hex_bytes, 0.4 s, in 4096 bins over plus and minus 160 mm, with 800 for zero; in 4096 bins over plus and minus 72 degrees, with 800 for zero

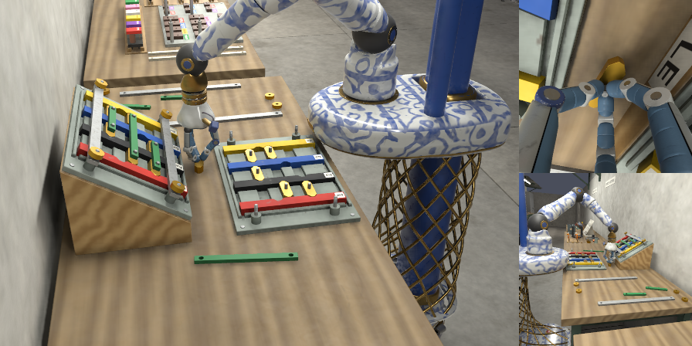R -154 753 1371, 1 100 -1, -100 1 -5, 3, tips 0 -10 145, 8 5 145, -8 5 145. Base. Camera 784, 0 51 86, 100 0 0

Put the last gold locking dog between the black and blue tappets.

8047F67D5800800800FFF800800800800800800800800800800800800
